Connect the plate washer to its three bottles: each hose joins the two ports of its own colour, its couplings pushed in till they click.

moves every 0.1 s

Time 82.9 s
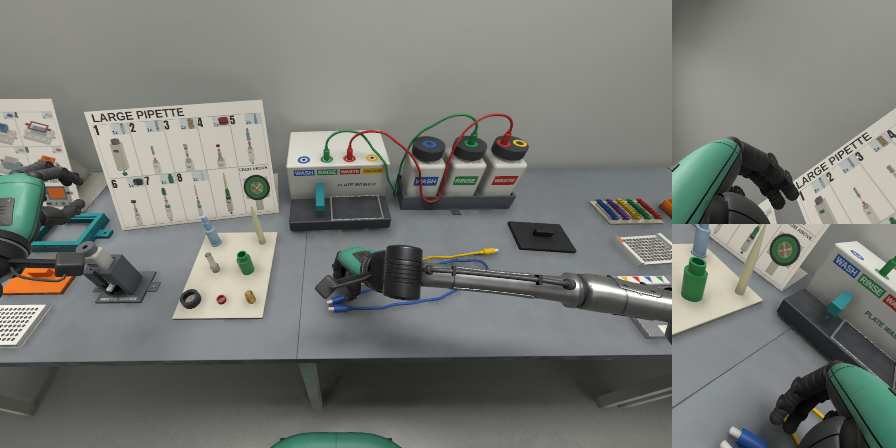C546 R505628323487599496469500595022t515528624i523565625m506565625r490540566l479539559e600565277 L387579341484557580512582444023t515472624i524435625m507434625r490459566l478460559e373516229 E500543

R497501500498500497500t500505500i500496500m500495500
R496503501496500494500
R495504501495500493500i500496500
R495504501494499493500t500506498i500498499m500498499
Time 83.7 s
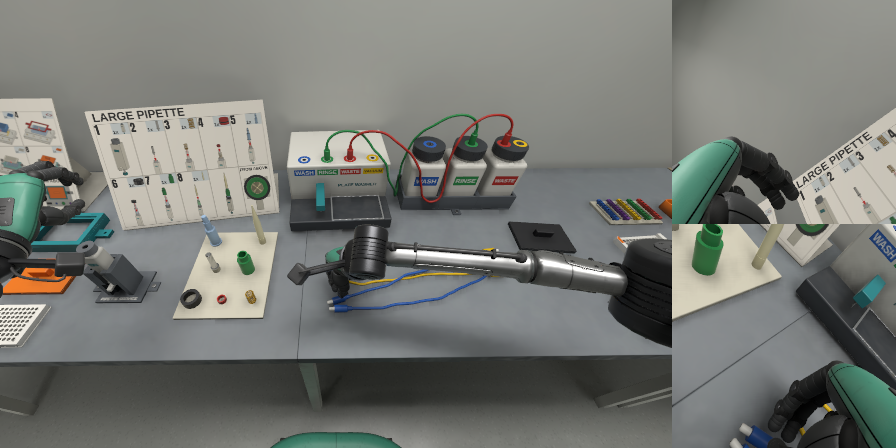C546 R502631323504598483469518594003t515539622i523558624m506557624r490540565l479539559e590565285 L387579341484557580512582444023t515472624i524435625m507434625r490459566l478460559e373516229 E500543

R495504501494499493500t500500501i500501500m500500501r500501500l501500500
R496504500494500493500t499492503i501503502m500504502r500500501l500500502
R497507500496500495500t500496501i501502501
R498510500498500496500
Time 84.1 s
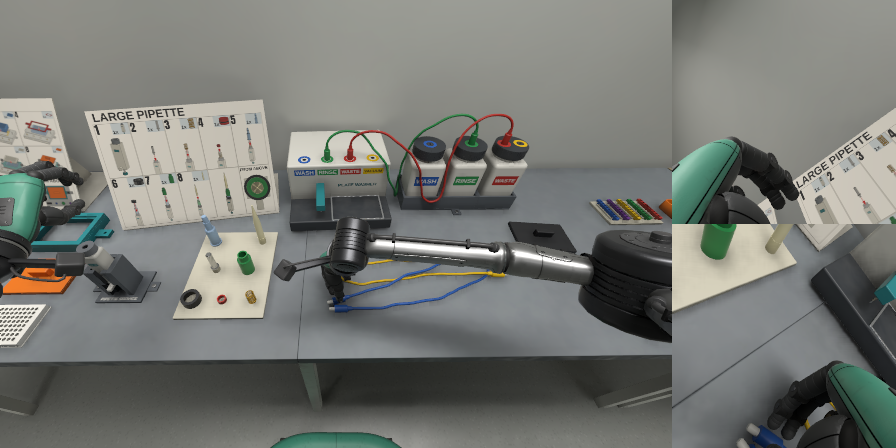C546 R501634323514596475471528591011t515534624i524560626m506560625r490540566l479539560e583565288 L387579341484557580512582444023t515472624i524435625m507434625r490459566l478460559e373516229 E500543

R499511501499500498500
R497508503
R495505507
R493503508
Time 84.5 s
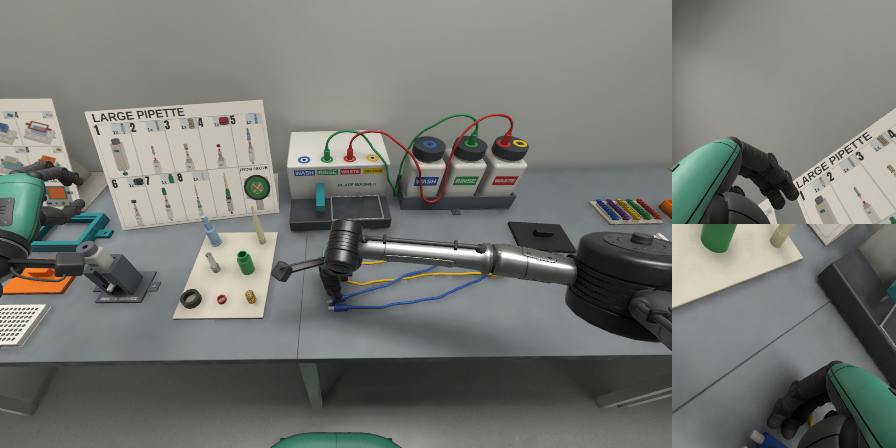C546 R499637325515595474471529591014t514532625i524561626m506560625r490540566l478539560e580566289 L387579341484557580512582444023t515472624i524435625m507434625r490459566l478460559e373516230 E500543

R494501506t501500500
hold
Rt503503500
Rt504503500
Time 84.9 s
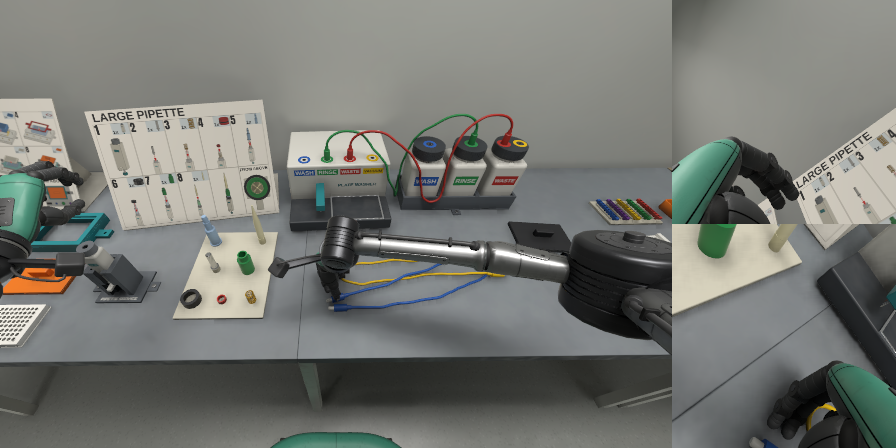C546 R498637326516595474471529591014t512531625i524561626m506560625r490540566l478539560e578567290 L387579341484557580512582444023t515472624i524435625m507434625r490459566l478460559e373516230 E500543

Rt505504500
R500498499501500501500t505498500i500505500m500505500e503496501
R501492499502500503500t506497500
R503488500505501507500t504496499
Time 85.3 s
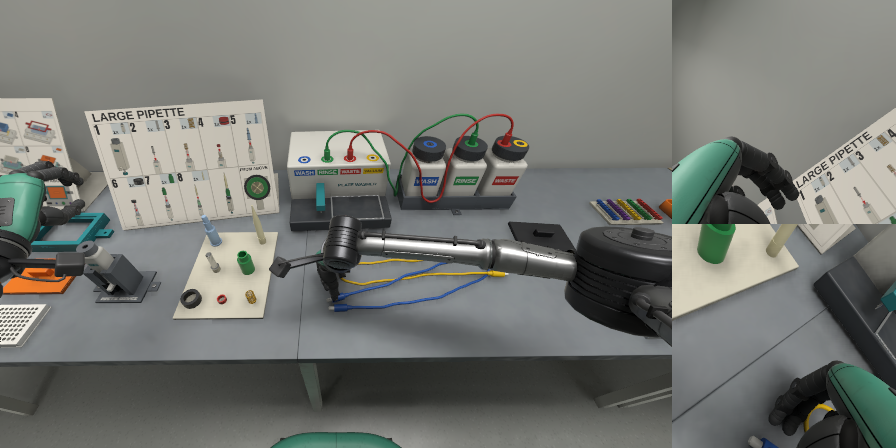C546 R499635326513596476471527592020t517530625i524565626m506564625r490540566l478539560e580565290 L387579341484557580512582444023t515472624i524435625m507434625r490459566l478460559e373516229 E500543

R507489500509501511500t500498500
R509492499511502513500t498499500
R508493498511502514500t497499500
R506494498509501512500t498500500
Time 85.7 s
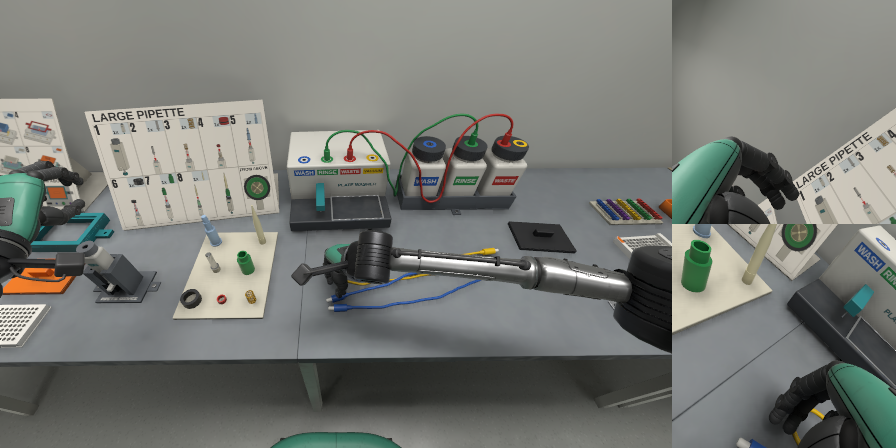C546 R501631326494599491470507595022t516528624i524565626m506565625r490540566l478539560e591566284 L387579341484557580512582444023t515472624i524435625m507434625r490459566l478460559e373516230 E500543

R504496499507501508500
R502498500504500505500
R501500500502500502500
hold
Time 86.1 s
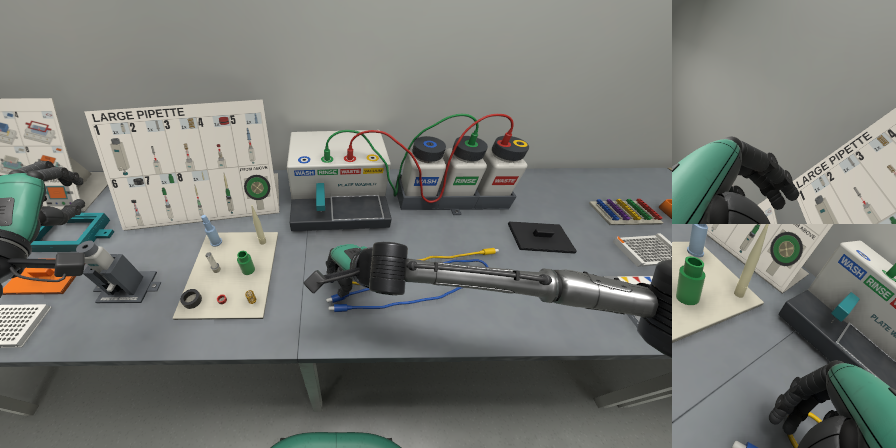C546 R502631326488599497470500595022t515528624i524565626m506565625r490540566l478539560e596567280 L387579341484557580512582444023t515472624i524435625m507434625r490459566l478460559e373516229 E500543

hold
hold
hold
hold
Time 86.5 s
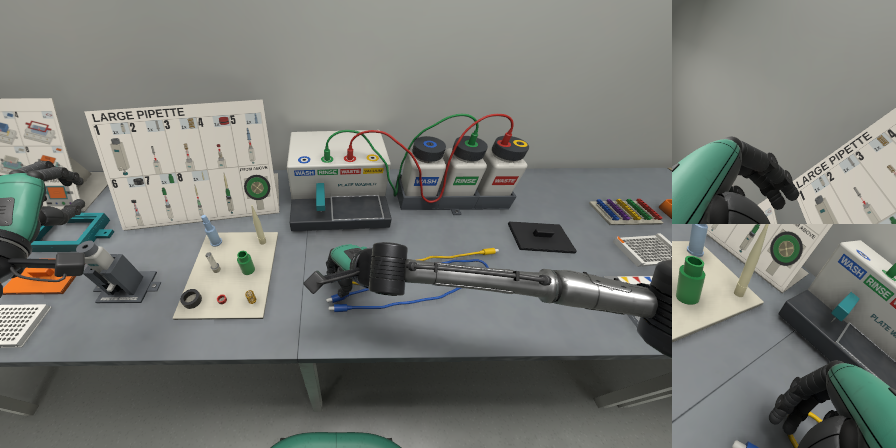C546 R501631326488599497470500595022t515528624i524565626m506565625r490540566l478539560e596567280 L387579341484557580512582444023t515472624i524435625m507434625r490459566l478460559e373516229 E500543

R499499500
hold
hold
hold
R504506497
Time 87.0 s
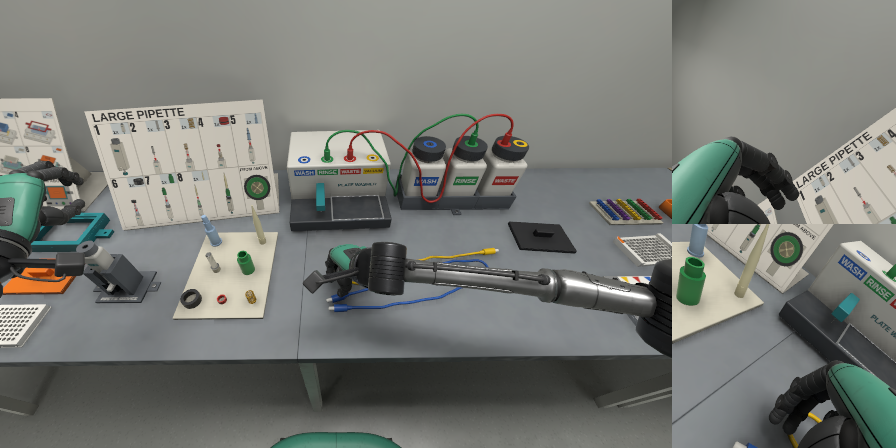C546 R501631326488599497470500595022t515528624i524565626m506565625r490540566l478539560e595567280 L387579341484557580512582444023t515472624i524435625m507434625r490459566l478460559e373516229 E500543

R507513495
R506515496499500501500
R502512499
R500508502500500500500
